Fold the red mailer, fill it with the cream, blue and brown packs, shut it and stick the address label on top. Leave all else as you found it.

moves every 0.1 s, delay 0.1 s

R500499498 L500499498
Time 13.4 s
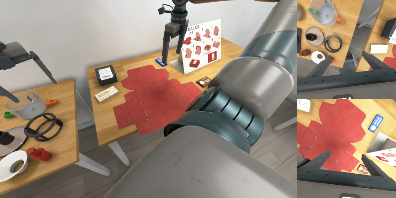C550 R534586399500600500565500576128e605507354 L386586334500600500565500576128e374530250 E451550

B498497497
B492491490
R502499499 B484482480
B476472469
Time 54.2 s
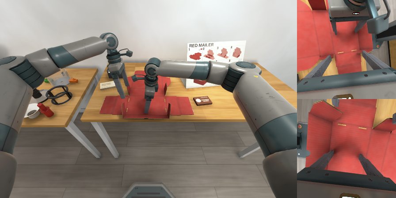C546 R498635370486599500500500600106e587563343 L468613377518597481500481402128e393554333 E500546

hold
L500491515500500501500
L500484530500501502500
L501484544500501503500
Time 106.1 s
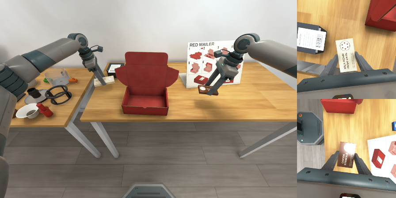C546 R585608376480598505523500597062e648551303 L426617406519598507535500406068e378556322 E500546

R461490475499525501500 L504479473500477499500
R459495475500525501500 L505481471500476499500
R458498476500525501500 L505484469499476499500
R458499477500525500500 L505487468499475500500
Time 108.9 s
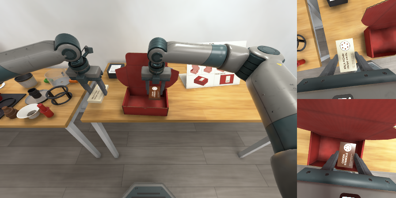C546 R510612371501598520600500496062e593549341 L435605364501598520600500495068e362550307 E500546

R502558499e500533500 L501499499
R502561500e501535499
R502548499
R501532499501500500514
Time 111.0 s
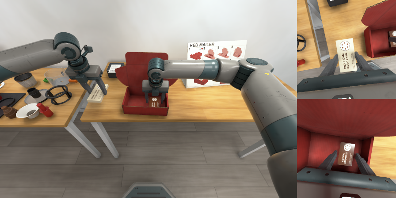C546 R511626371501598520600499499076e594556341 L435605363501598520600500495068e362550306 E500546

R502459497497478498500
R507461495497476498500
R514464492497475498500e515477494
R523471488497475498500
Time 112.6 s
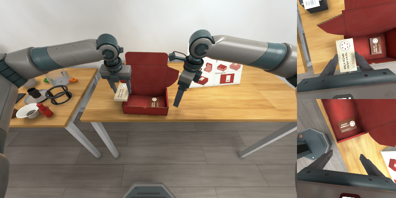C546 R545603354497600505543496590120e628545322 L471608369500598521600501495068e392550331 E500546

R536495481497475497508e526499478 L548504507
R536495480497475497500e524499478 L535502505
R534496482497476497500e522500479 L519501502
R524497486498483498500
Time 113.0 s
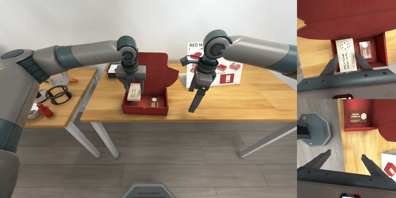C546 R557603348499600502516498599128e637545314 L485610372500598521600500496068e403550336 E500546

hold
R503498497499497499500
hold
hold
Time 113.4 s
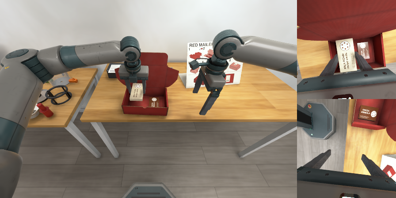C546 R562602346500600500504500600128e639545313 L486610372501598521600500496068e403550336 E500546

hold
hold
hold
R498499499
hold
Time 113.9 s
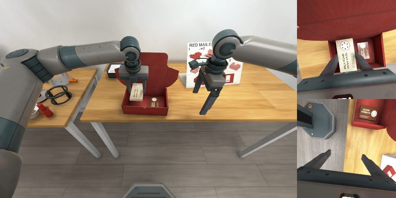C546 R562602346501600500504500600128e639544313 L486610372501598521600500496068e403550336 E500546

hold
hold
R499499498
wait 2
R499499499 L498520499
L498541500
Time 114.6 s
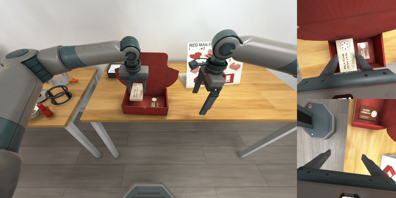C546 R562602346501600500504500600128e639544313 L486610372501598521600500496068e403550336 E500546

L497560500499500500500
L497562500
L498549499
L498532499500500500514
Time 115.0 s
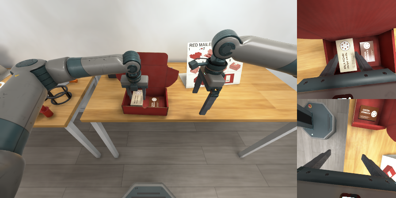C546 R562602346501600500504500600128e639544313 L485628372501598520600500496068e403563335 E500546

L499515499
hold
hold
hold
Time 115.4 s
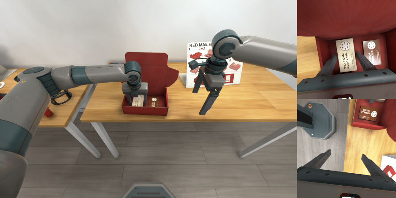C546 R562602346501600500504500600128e639544313 L485634372501598520600500496082e403565335 E500546

hold
L499486498e500491501
L499473498500501500500e501483502
L499462498500507501500e499474502
L499459497499513501500
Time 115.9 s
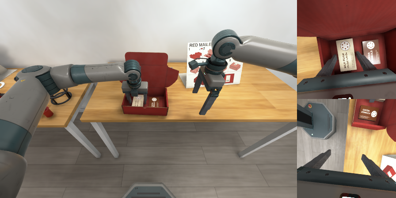C546 R562602346501600500504500600128e639544313 L485629372501598520600500496082e402561335 E500546

L499458497498519502500
L497459497498523502500
L492461495497524503500
L486465492497525503500
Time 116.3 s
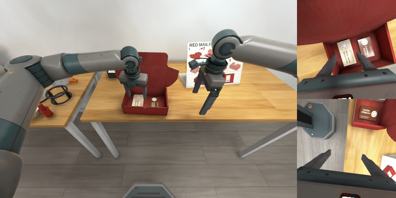C546 R562602346501600500504500600128e639544313 L484616372503598518597502474082e400552335 E500546

L478472489497525503500
L471480486497525503496
L465488484498525503500
L463494483498525503495
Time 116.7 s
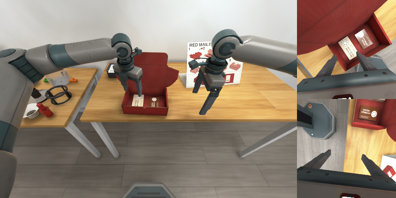C546 R562602346500600500504500600128e639544313 L477607368504599514585504448078e393548331 E500546

L462497483497525503495
L462497483497525503495
L463497483497525503495
L463497483497525503495e471499480
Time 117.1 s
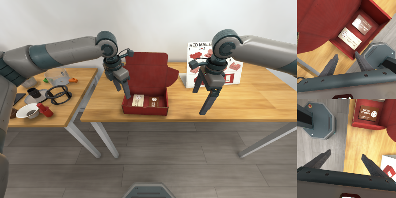C546 R562602346500600500504500600128e639544313 L465606363505599510566504425067e382548325 E500546

L463498483497525503495e471499479
L462498483497525503495e473499479
L462498483497525503495e473500478
L462497483497525503495
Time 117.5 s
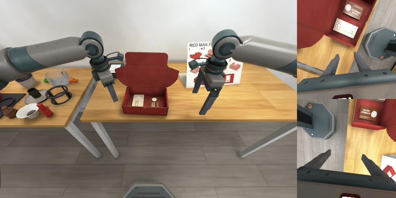C546 R562602346500600500504500600128e639545313 L453606357504600506542504409057e372548317 E500546

L463497483497525503495
L463497483498525503495
L463497483498525503495
L465498484498523503495
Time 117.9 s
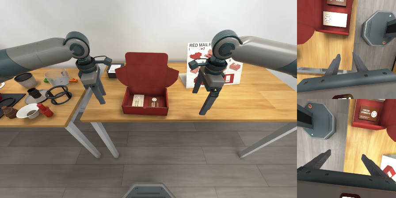C546 R562602346501600500504500600128e639545313 L441605352502600502514502401047e364548309 E500546

L475498488498517502495
L486499493498509501495
hold
hold
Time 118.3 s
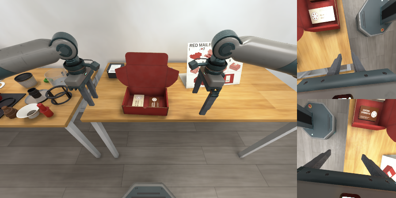C546 R562602346501600500504500600128e639545313 L433605349500600500496500400040e361549305 E500546

hold
hold
R500497499 L500497499
R500491499e499493501 L500490499e501490501
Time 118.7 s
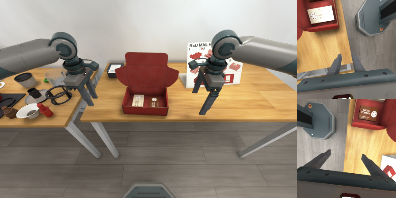C546 R562602346501600500504500600128e639545313 L433605349500600499496499400040e361549305 E500546

R500481499e499484501 L500481499e501481501
R500472499e499476501 L501472499e501474501
R500469498e499474501 L500469499e502473502
R500470499e499473501 L500470499e502474502
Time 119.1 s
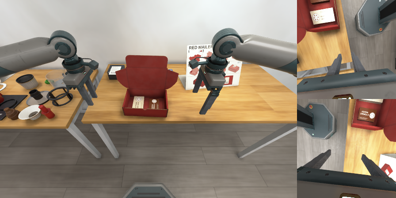C546 R562600346501600500504500600128e639544313 L433603349500600499496499400040e361547305 E500546

R500472499e499474501 L500472499e501475502
R500475499e499475501 L500476499e501475501
R500481499e500479501 L500481499e501479501
hold
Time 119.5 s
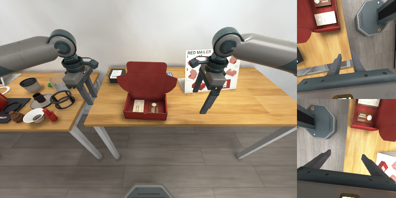C546 R562601346501600500504500600128e639544313 L433603349500600499496499400040e361547305 E500546

hold
hold
hold
hold
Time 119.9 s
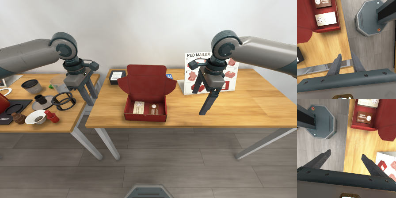C546 R562602346501600500504500600128e639545313 L433605349500600499496499400040e361548305 E500546

hold
B502500500
B508501499
B519503498
B530504496
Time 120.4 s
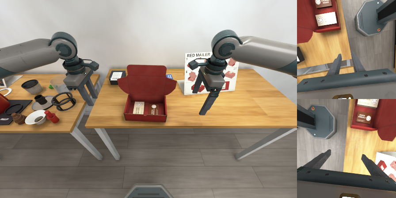C546 R562602346500600500504500600128e639545316 L433604349500600500496500400040e360548308 E500546

L500502503500500500500 B540505495
B547506494
B551507494
L500498497 B552508494
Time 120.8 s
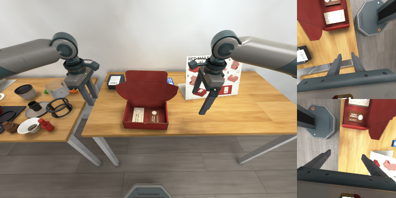C546 R562602346501600500504500600128e639545316 L433605349500600500496500400040e360548308 E500546

B550507494
B546506494
B540505495
B531505496
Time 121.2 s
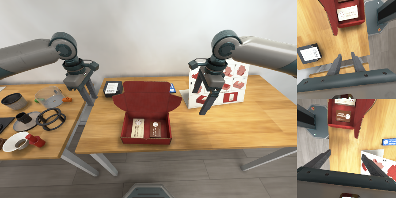C546 R562602345501600500504500600128e639544314 L433605348500600500496500400040e360548306 E500546

B520503497
B509501499
hold
hold
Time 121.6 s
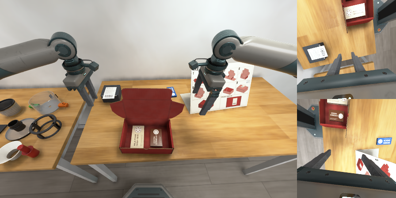C546 R562602345501600500504500600128e640544312 L433605347500600500496500400040e360548303 E500546

hold
hold
hold
hold
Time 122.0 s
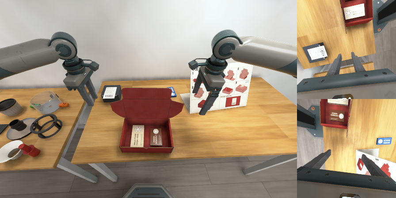C546 R562602346501600500504500600128e639545313 L433605349500600500496500400040e361548305 E500546

hold
hold
hold
hold
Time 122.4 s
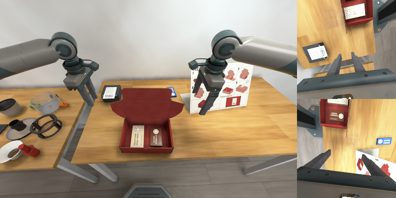C546 R562602346501600500504500600128e639545313 L433605348500600500496500400040e360548305 E500546

R495500521500500499500
R490500542500499498500
R485501559500497495500
R483502564501495492500
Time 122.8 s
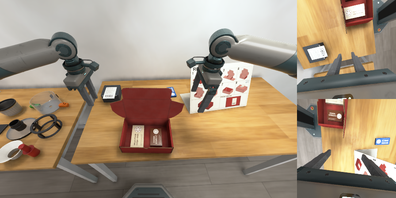C546 R560602354502600499504500600128e633545319 L433605349500600500496500400040e360548305 E500546

R482504565502493489500e446494540
R483506565502493488500e441493539
R482510564502493487500
R482515563502493487500
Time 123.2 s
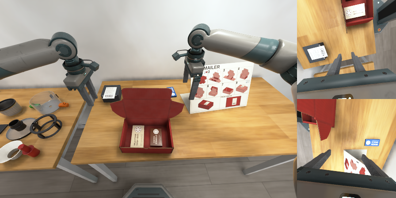C546 R554604375513599500497500600128e615543331 L433605348500600500496500400040e361548305 E500546

R481520562502493487500
R481523561503492488500
R481527559503492488500
R483530556503493488500
